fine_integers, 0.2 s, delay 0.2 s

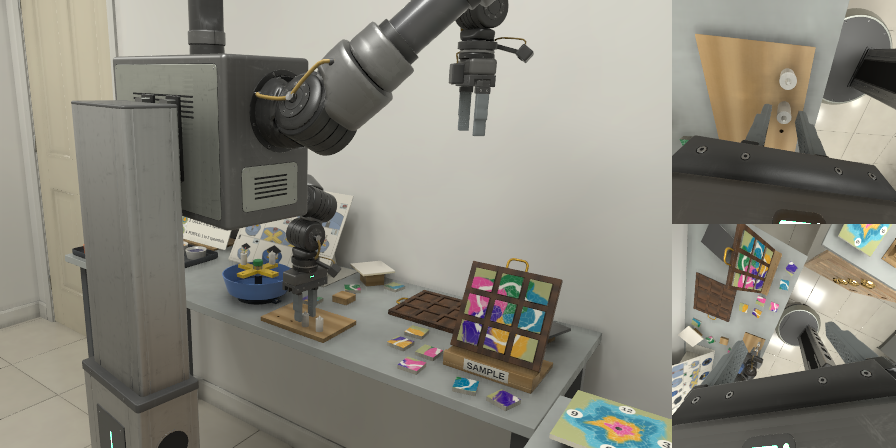R 402 -330 1338, 0 0 -100, -72 -70 0, 110. L 369 81 844, 0 0 -100, -100 1 0, 35. Base. Camera -545 -888 1415, 70 67 -24, 69 -72 2
40235,-33036,133763,-28947,12195,50,11000,36904,8096,84398,-22079,22335,-22,3457,0,0,0

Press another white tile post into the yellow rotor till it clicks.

40226,-33050,133761,-28948,12194,49,11000,36924,8074,83353,-22067,22348,-12,3457,0,0,-3
